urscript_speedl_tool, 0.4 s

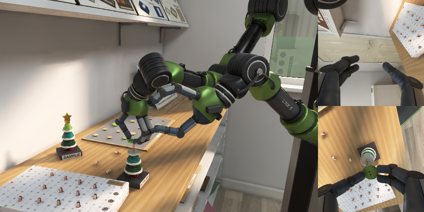R -67 319 752, -2 100 1, 79 2 -62, 22, tips 0 -20 129, 12 19 130, -12 19 130. L 6 173 569, -96 13 -26, 13 99 3, 53, tips 0 35 145, 12 -35 146, -12 -35 146. Base. Camera 1265, 1 26 96, 100 -4 0

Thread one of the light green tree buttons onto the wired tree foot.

speedl(in_tool([0.019, -0.013, 0.001, 0.08, 0.00, -0.03]), a=5) # right
rq_move(241) # right
set_thumb([0.000, 0.000, 0.000]) # right
set_index([0.000, 0.000, 0.000]) # right
set_middle([0.000, 0.000, 0.000]) # right
speedl(in_tool([0.000, 0.000, 0.000, 0.00, 0.00, 0.00]), a=5) # left
rq_move(147) # left
set_thumb([0.000, 0.000, 0.000]) # left
set_index([0.000, 0.000, 0.000]) # left
set_middle([0.000, 0.000, 0.000]) # left
set_base([0.000, 0.000, 0.000])
